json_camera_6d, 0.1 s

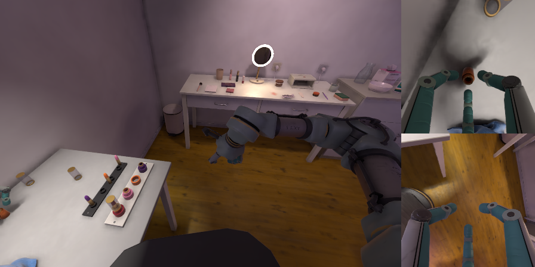R 82 87 581, -12 47 88, 83 -43 35, 49, tips 0 -33 146, 28 16 146, -28 17 146. L -711 261 523, -1 77 63, 53 -53 66, 42, tips 0 29 147, 25 -14 146, -25 -15 147. Base. Camera 586, 0 -77 -64
{"right": {"position": [0.082, 0.087, 0.581], "rotation": [-0.538, -0.774, 0.335, 0.834, -0.429, 0.346], "gripper": 0.049, "thumb": [0.000, -0.033, 0.146], "index": [0.028, 0.016, 0.146], "middle": [-0.028, 0.017, 0.146]}, "left": {"position": [-0.711, 0.261, 0.523], "rotation": [-0.847, -0.343, 0.406, 0.532, -0.533, 0.659], "gripper": 0.042, "thumb": [0.000, 0.029, 0.147], "index": [0.025, -0.014, 0.146], "middle": [-0.025, -0.015, 0.147]}, "base": [0.000, 0.000, 0.000]}

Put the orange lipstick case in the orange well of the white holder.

{"right": {"position": [0.082, 0.087, 0.581], "rotation": [-0.538, -0.774, 0.335, 0.834, -0.429, 0.346], "gripper": 0.049, "thumb": [0.000, -0.033, 0.146], "index": [0.028, 0.016, 0.146], "middle": [-0.029, 0.017, 0.146]}, "left": {"position": [-0.712, 0.272, 0.532], "rotation": [-0.847, -0.343, 0.406, 0.531, -0.533, 0.659], "gripper": 0.042, "thumb": [0.000, 0.029, 0.147], "index": [0.025, -0.014, 0.146], "middle": [-0.025, -0.015, 0.147]}, "base": [0.000, 0.000, 0.000]}
